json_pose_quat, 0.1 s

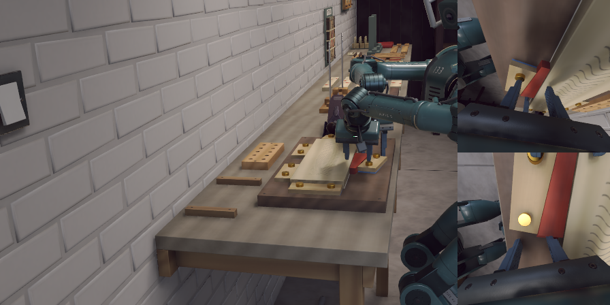R 300 126 44, 0 -2 -100, 97 23 -1, 48. L 331 254 74, 4 -56 -83, 100 0 5, 48. Base. Camera 186 1796 523, 31 -91 -27, -95 -30 -6
{"right": {"position": [0.300, 0.126, 0.044], "rotation": [0.005, 0.620, 0.784, -0.011], "gripper": 0.048}, "left": {"position": [0.331, 0.254, 0.074], "rotation": [0.224, 0.682, 0.669, -0.192], "gripper": 0.048}, "base": [0.000, 0.000, 0.000]}

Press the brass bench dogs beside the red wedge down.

{"right": {"position": [0.300, 0.134, 0.044], "rotation": [-0.001, 0.612, 0.791, 0.000], "gripper": 0.050}, "left": {"position": [0.330, 0.254, 0.067], "rotation": [0.228, 0.681, 0.668, -0.197]}}
